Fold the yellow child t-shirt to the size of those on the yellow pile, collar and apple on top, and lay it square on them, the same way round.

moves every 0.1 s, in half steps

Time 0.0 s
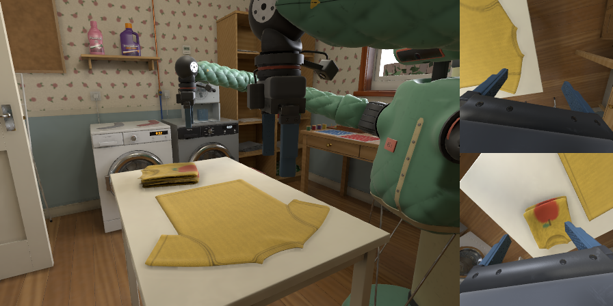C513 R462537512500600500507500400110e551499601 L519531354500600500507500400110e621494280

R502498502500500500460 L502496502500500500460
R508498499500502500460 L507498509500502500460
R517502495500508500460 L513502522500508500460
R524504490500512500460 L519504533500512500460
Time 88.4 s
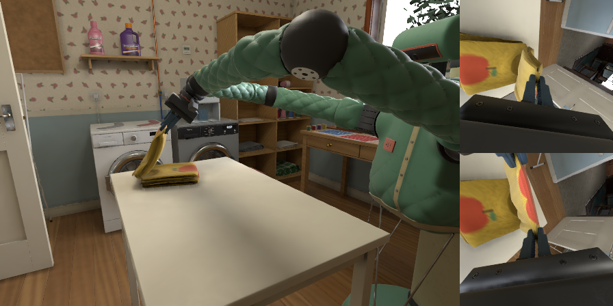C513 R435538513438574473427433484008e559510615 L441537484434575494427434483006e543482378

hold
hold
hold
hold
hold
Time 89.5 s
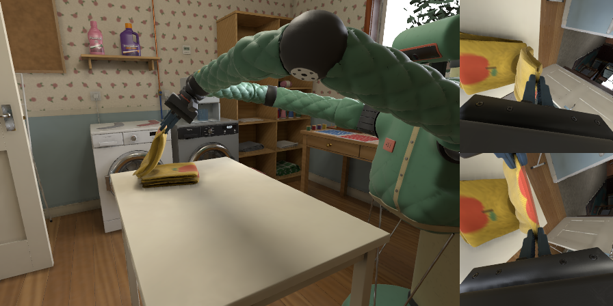C513 R434538513438574473427433484008e559510615 L441538484434575494427434483006e543482378

R518506499499500504500 L516506499499500506500
R532518501499498506500 L530516501499500508500
R538524504499498508500 L538522504496498510500
R536520506498500510500 L536522506496498510500
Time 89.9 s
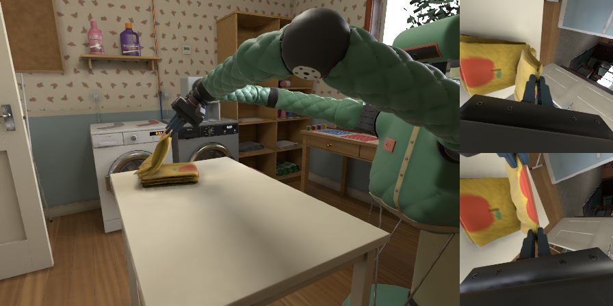C513 R440542514435571472430430484008e563513619 L447541485430571492431430484006e543482377

R534522505498500510500e517516521 L534524505499500508500e494508509
R532524505499500508500 L532524503499500508500
R532526503499500508500 L532526503499500508500
R532530505499500508500 L532530505499500508500
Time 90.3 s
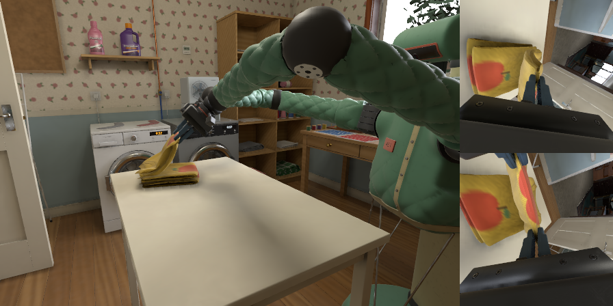C513 R447548515431567472435426485008e568515624 L453548486426567492435426485006e543482377

R530530505499500508500 L528528504499500508500
R528528504497500508500 L528530504497500508500
R526528504497500508500 L526530504497500508500
R522528503499500508500 L524530504499500508500e489516516
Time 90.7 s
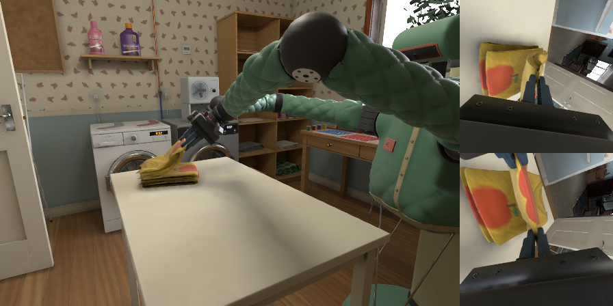C513 R452555517427562471439422486008e573521629 L458555488422562491439422486006e542483378

R520528501499500506500 L520528501499500506500e489516516
R518528501499500506500 L518526501499500506500e490520515
R518526503499500508500 L516528501499498506500e489522516
R516526503499500508500 L516526501499500506500
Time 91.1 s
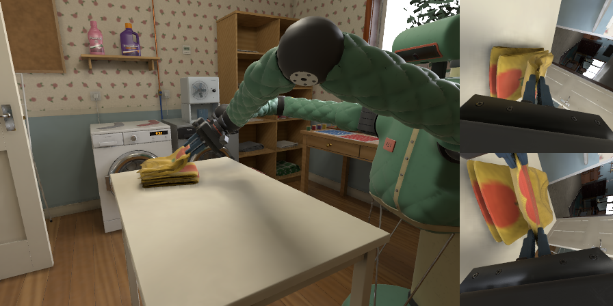C513 R455561518424558470443419487008e576525632 L462561488420559490443419487006e541485379

R516526501499500506500 L516526503499500506500
R514526500499500506500 L514526500499500506500
R512526502499500506500 L512526500499500506500
R512526502499500506500 L512526500499500506500
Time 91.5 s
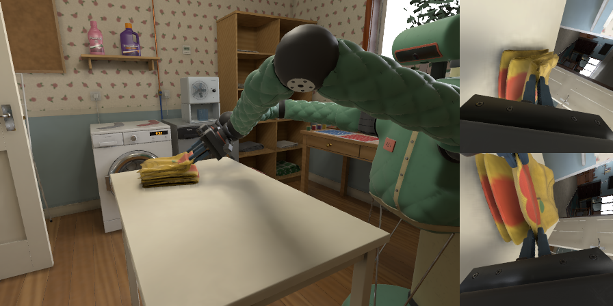C513 R458567518422555470446417488008e578529633 L464567489417555490446417488006e540488380

R510524500499500506500e503514505 L510526500499500506500
R508522499499500506500 L508522499499500506500
R506512499 L506512499
hold
